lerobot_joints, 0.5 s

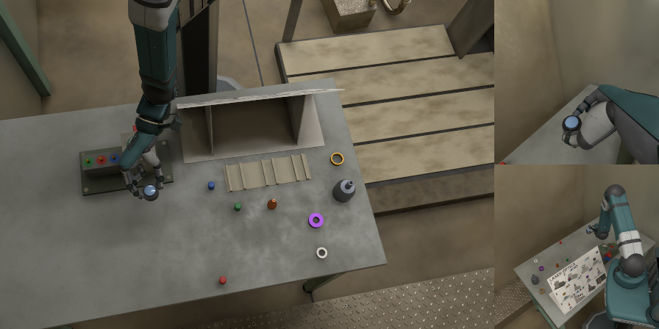R joints 68 56 117 -49 59, 311 -513 226, 66 -25 -71, -35 -94 0, 20, tips 15 22 124, 16 69 126, 6 44 63. Torso joints 919. Base. Camera 647 -678 1296, -18 32 -93, 75 65 8
{"j1.pos": 67.6, "j2.pos": 56.1, "j3.pos": 117.5, "j4.pos": -49.3, "j5.pos": 58.8, "grip.pos": 21, "thumb_x.pos": 14.6, "thumb_y.pos": 22.0, "thumb_z.pos": 124.2, "index_x.pos": 15.5, "index_y.pos": 68.9, "index_z.pos": 125.7, "middle_x.pos": 6.2, "middle_y.pos": 44.5, "middle_z.pos": 62.9, "t1.pos": 918.5, "forward.pos": 0.0, "left.pos": 0.0, "turn_left.pos": 0.0}

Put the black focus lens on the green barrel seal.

{"j1.pos": 78.1, "j2.pos": 55.2, "j3.pos": 135.3, "j4.pos": -66.4, "j5.pos": 58.9, "grip.pos": 5, "thumb_x.pos": 15.8, "thumb_y.pos": 36.4, "thumb_z.pos": 121.3, "index_x.pos": 17.2, "index_y.pos": 55.0, "index_z.pos": 122.4, "middle_x.pos": 6.2, "middle_y.pos": 44.5, "middle_z.pos": 62.8, "t1.pos": 918.5, "forward.pos": 0.0, "left.pos": 0.0, "turn_left.pos": 0.0}
